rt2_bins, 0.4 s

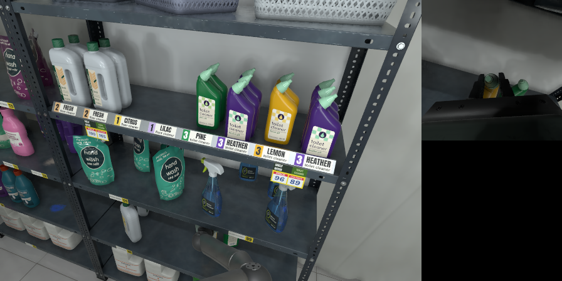R 684 -49 246, 93 7 -36, 19 -94 30, 29. Base. Camera -145 -289 1240, 80 26 -54, 33 -94 3

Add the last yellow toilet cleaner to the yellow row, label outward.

0 112 113 128 132 136 180 254 128 128 128
